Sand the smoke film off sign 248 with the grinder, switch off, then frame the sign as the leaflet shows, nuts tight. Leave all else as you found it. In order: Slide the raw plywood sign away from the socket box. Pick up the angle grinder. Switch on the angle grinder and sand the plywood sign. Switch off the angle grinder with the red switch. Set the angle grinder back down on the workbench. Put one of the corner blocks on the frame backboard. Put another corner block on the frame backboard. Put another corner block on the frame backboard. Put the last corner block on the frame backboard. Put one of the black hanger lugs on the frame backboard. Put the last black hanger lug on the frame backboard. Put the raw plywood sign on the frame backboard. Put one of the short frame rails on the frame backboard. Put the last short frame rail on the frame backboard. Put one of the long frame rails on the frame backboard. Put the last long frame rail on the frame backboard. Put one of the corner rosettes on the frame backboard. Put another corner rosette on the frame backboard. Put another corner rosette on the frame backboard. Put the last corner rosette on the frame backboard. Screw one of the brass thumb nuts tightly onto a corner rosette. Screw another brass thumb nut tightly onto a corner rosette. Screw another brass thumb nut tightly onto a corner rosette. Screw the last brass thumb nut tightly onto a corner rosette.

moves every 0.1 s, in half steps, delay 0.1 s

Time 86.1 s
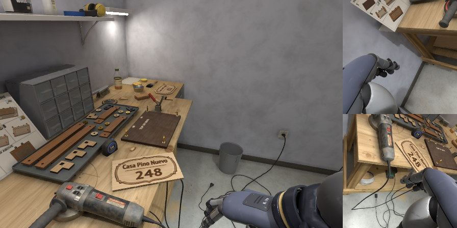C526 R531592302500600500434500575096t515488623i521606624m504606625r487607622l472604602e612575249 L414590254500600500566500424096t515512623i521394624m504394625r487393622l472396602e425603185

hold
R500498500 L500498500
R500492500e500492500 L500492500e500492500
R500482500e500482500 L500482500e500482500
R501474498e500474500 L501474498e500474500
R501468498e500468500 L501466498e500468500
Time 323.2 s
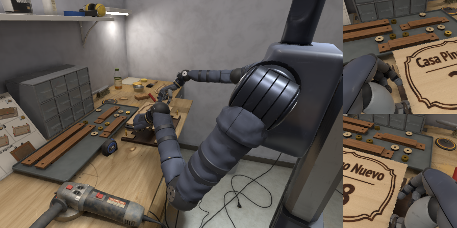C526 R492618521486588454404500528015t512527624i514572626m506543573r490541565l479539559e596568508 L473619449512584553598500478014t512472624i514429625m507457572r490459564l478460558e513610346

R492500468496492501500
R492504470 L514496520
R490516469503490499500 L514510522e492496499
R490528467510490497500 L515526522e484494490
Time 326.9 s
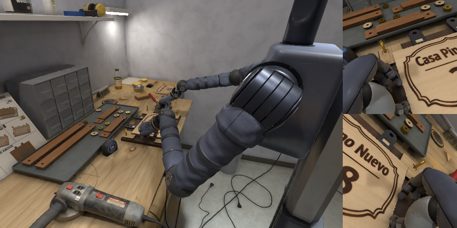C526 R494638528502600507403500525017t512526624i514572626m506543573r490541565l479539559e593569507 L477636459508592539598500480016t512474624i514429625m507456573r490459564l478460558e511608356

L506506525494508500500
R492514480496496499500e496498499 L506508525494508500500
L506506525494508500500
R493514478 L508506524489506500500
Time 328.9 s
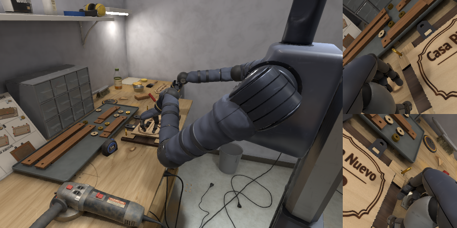C526 R495626530502600508403500523017t515524625i515570626m506544574r491540566l479539560e595564510 L477625454498600492597500476017t515475624i515430625m507456575r490459566l478460559e504597373

hold
hold
hold
L497510503507500498500
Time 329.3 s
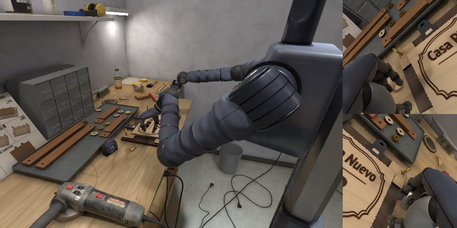C526 R494626530502600508403500523017t515524625i515570626m506544574r491540566l479539560e595564510 L477625454498600491597500476017t515475624i515430625m507456575r490459566l478460559e504597374

L493522508517500495500
L488534509524500492500
L488540511528500493500
L491536507521498495500
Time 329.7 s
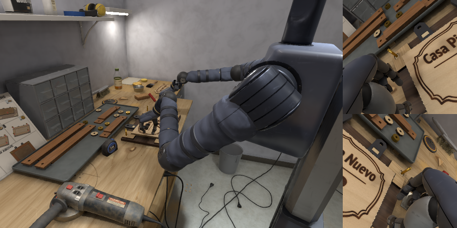C526 R494626530502600508403500523017t515524625i515569626m506544574r491540566l479539560e595564510 L475630456502600502597499476017t515475624i515430625m507456575r490459566l478460559e505599370

L496530505
L501520504
L502512507502500501500
L501506509
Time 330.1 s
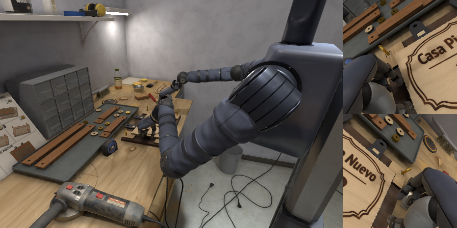C526 R494626530502600508403500523017t515524625i515569626m506544574r491540566l479539560e595564510 L474636458504599511597499477017t515475624i515430625m507456575r490459566l478460559e507602367

L502502507
L500500506i500501500
L499500508
L500502506i500501500
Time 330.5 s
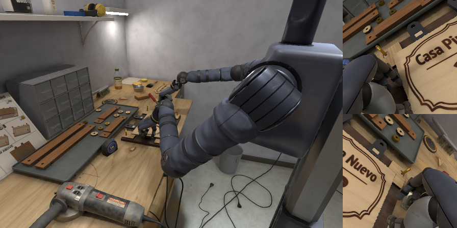C526 R494626530502600508403500523017t515524625i515569626m506544574r491540566l479539560e595564510 L474637460504599512597499477017t514475624i515430625m507456575r490459566l478460559e507602368

L501504503t502500500
L501506498
L499508496
L499504491498500499500
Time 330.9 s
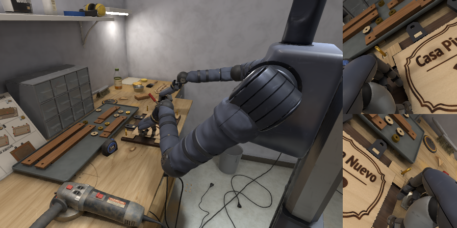C526 R494626530502600508403500523017t515524625i515569626m506544574r491540566l479539560e595564510 L474638460504599512597499477017t514475624i515431625m507456575r490459566l478460559e507602368

L498492489496500501500t502501500
L499462491486500504500t501501500
L503438499476500507500t499500500e478468539
L503442503477500505500t499500500
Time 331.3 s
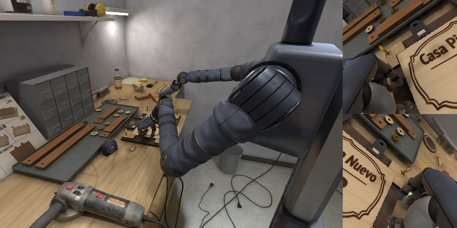C526 R494626530502600508403500523017t515524625i515569626m506544574r491540566l479539560e595564510 L474635458503600507597499477017t516476624i515431625m507456575r490459566l478460559e506601369

R500500500 L500458500482500504500
L500478500
hold
hold
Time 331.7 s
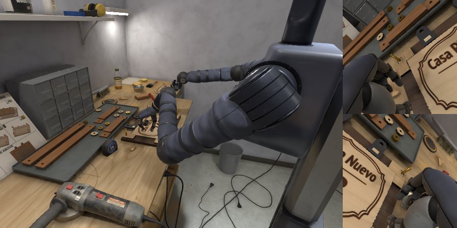C526 R494626530502600508403500523017t515524625i515569626m506544574r491540566l479539560e595564510 L474625458499600495597499477017t515476624i515431625m507456575r490459566l478460559e503596375

hold
L500498500
R502492501e499488502 L502490501e499490502
R500478500e499474502 L500478500e499476502
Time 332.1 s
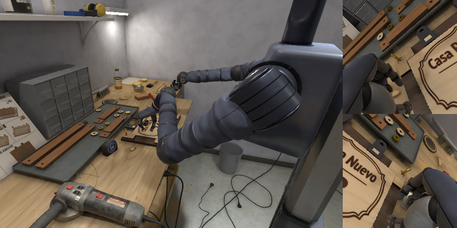C526 R494626530502600508403500523017t515524625i515569626m506544574r491540566l479539560e595563510 L474625458499600494597499477017t515476624i515431625m507456575r490459566l478460559e503595375

R500462500e500462500 L500464500e499464502
R501452498e502458501 L501452498e499458502
R503448499e502456501 L501446498e499456504
R502454501e500456500 L500454500e499458502
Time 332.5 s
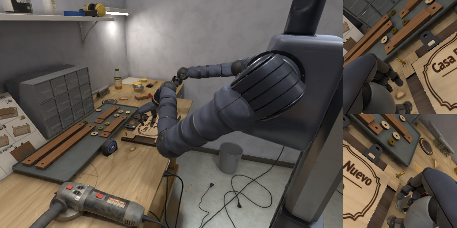C526 R494618530502600508403500523017t515524625i515569626m506544574r491540566l479539560e595556510 L474617458499600495597499477017t515476624i515431625m507456575r490459566l478460559e503588376

R500458500e500458500 L500458500e499458502
R500462500e498460499 L500462500e500460500
R500462500e498460499 L500462500e500460500
R501460498e500460500 L501460498e500460500
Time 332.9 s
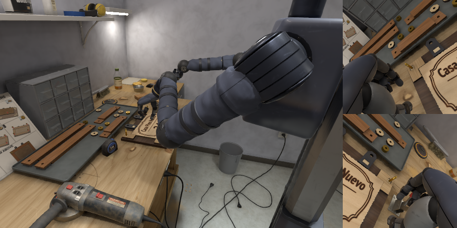C526 R494608530502600508403500523017t515524625i515569626m506544574r491540566l479539560e595546510 L474607458499600495597499477017t515476624i515431625m507456575r490459566l478460559e503579376

R501458498e500460500 L501460498e500460500
R500464500e498462499 L500464500e502460501
R500476500e497466497 L500476500e503464499
R500490500 L500490500
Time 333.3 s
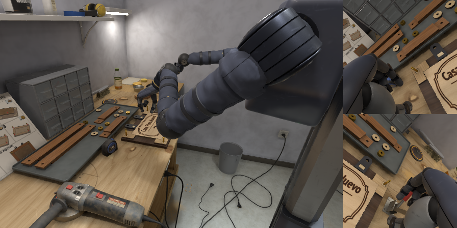C526 R494599530502600508403500523017t515524625i515569626m506544574r491540566l479539560e595538510 L474599458499600494597499477017t515476624i515431625m507456575r490459566l478460559e503570376

hold
hold
hold
hold
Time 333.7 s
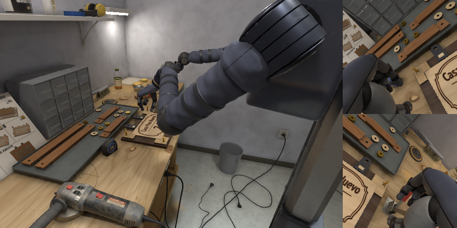C526 R494598530502600508403500523017t515524625i515569626m506544574r491540566l479539560e595535510 L474598458499600494597499477017t515476624i515431625m507456575r490459566l478460559e503568375

hold
B500500495
B500500487
B500500476
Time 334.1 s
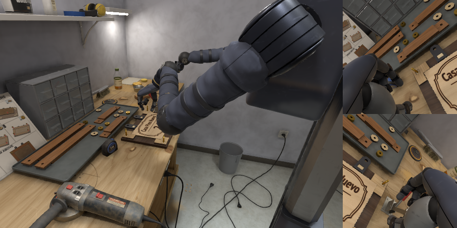C526 R496598531502600508403500524017t515524625i515569626m506544574r491540566l479539560e596535510 L475597459499600495597499476017t515476624i515431625m507456575r490459566l478460559e503568376

R504500501 B500500466
L503498503 B500500457
R506500502 B500500449
L504498501 B500500442
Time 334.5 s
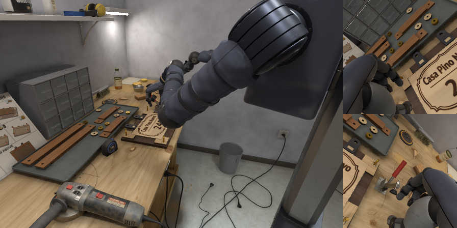C526 R514598541503600508406500535017t515524625i515569626m506544574r491540566l479539560e609535509 L485597472499600495594499465017t515476624i515431625m507456575r490459566l478460559e503568385

L502500501498502499500 B500500436
B500500431
R502498501 L502498501 B500500427
B500500424
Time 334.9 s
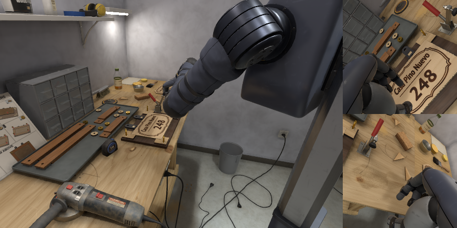C526 R549598553504600507415500553017t515524625i515569626m506544574r491540566l479539560e634535503 L506598492498600494584499446017t515476624i515431625m507456575r490459566l478460559e507567402

B500500422
B500500421
B500500422
B500500424
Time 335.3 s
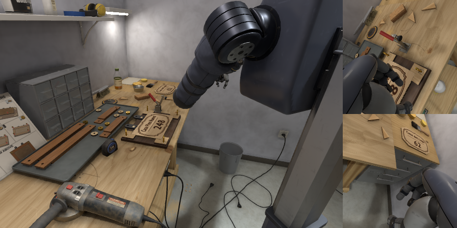C526 R593598559506600506431500572017t515524625i515569626m506544574r491540566l479539560e663535490 L537597509497600495569499428017t515476624i515431625m507456575r490459566l478460559e515567422

B500500427
B500500431
B500500437
B500500444
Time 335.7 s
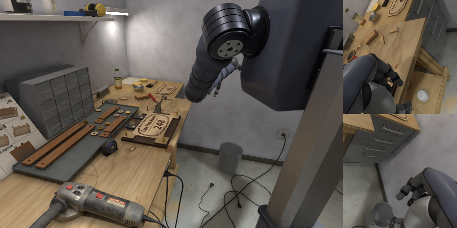C526 R633598554507600504448500586017t515524625i515569626m506544574r491540566l479539560e687535471 L568597518495600496551499414017t515476624i515431625m507456575r490459566l478460559e528567438

R496500499 B500500451
L496500499 B500500459
B500500468
B500500478
